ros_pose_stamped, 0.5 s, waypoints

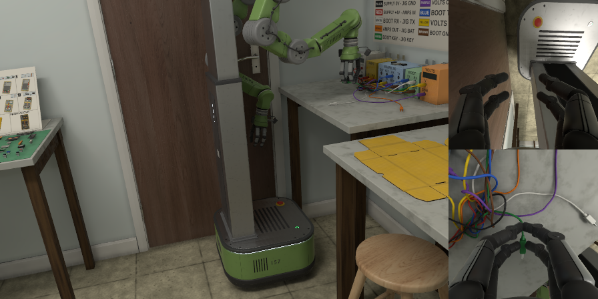R 427 -101 921, 0 0 -100, -82 -58 0, 0, tips 18 -5 146, 18 4 146, -18 9 146, -18 -12 145. L 56 192 600, -25 0 -97, 0 -100 0, 50, tips 18 33 146, 18 -33 146, -18 -33 146, -18 33 146. Base. Camera -407 -1714 1305, 14 93 -35, 98 -19 -10
right_pose: {position: {x: 0.4273, y: -0.1011, z: 0.9214}, orientation: {x: -0.889, y: 0.459, z: 0.001, w: 0.001}}
right_gripper: {position: 0.0000}
right_thumb: {thumb_x: 0.0183, thumb_y: -0.0049, thumb_z: 0.1463}
right_index: {index_x: 0.0184, index_y: 0.0042, index_z: 0.1461}
right_middle: {middle_x: -0.0184, middle_y: 0.0093, middle_z: 0.1456}
right_ring: {ring_x: -0.0184, ring_y: -0.0119, ring_z: 0.1453}
left_pose: {position: {x: 0.0556, y: 0.1920, z: 0.6000}, orientation: {x: -0.992, y: -0.001, z: 0.125, w: 0.000}}
left_gripper: {position: 0.0500}
left_thumb: {thumb_x: 0.0184, thumb_y: 0.0331, thumb_z: 0.1464}
left_index: {index_x: 0.0184, index_y: -0.0329, index_z: 0.1464}
left_middle: {middle_x: -0.0184, middle_y: -0.0329, middle_z: 0.1464}
left_ring: {ring_x: -0.0184, ring_y: 0.0329, ring_z: 0.1464}
base: {forward: 0.0000, left: 0.0000, turn_left: 0.000}

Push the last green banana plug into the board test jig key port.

right_pose: {position: {x: 0.4764, y: -0.0888, z: 0.9394}, orientation: {x: -0.594, y: 0.804, z: 0.002, w: -0.002}}
right_thumb: {thumb_x: 0.0183, thumb_y: 0.0240, thumb_z: 0.1273}
right_index: {index_x: 0.0184, index_y: -0.0359, index_z: 0.1153}
right_middle: {middle_x: -0.0184, middle_y: -0.0298, middle_z: 0.1189}
right_ring: {ring_x: -0.0184, ring_y: 0.0271, ring_z: 0.1197}
left_pose: {position: {x: 0.0559, y: 0.1920, z: 0.5998}, orientation: {x: -0.992, y: -0.001, z: 0.125, w: 0.000}}
left_gripper: {position: 0.0504}
left_thumb: {thumb_x: 0.0184, thumb_y: 0.0329, thumb_z: 0.1463}
left_index: {index_x: 0.0184, index_y: -0.0326, index_z: 0.1470}
left_middle: {middle_x: -0.0184, middle_y: -0.0326, middle_z: 0.1470}
left_ring: {ring_x: -0.0184, ring_y: 0.0326, ring_z: 0.1470}
base: {forward: 0.0002, left: 0.0000, turn_left: 0.000}
